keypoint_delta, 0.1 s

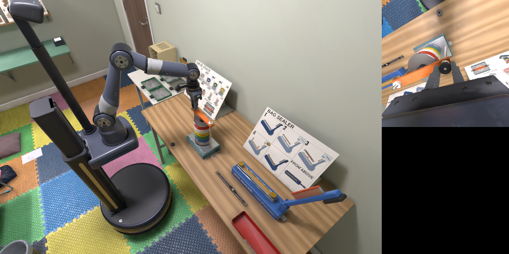R -26 760 903, 0 100 0, -44 0 90, 29. Base. Camera 1051, -5 72 69, 100 6 0

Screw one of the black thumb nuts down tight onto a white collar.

R500500500520499498478499502 B500500500
